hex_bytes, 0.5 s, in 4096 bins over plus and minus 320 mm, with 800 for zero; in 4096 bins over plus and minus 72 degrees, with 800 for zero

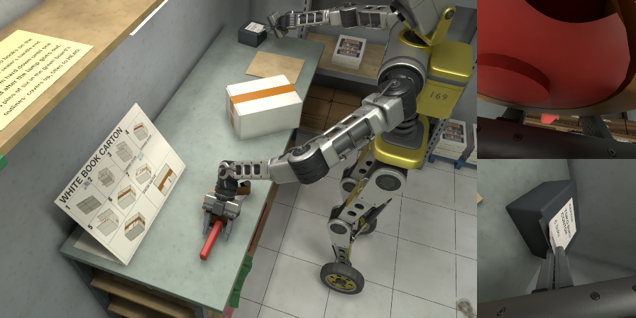R 137 989 1742, -50 53 68, -49 -82 28, 0. L -72 1059 623, -23 77 -59, 93 0 -36, 60. Base. Camera 1082, 0 75 66, 100 0 0

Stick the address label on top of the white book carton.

7ED87D7517F880A7F3FFF80080080080080080074B800800800
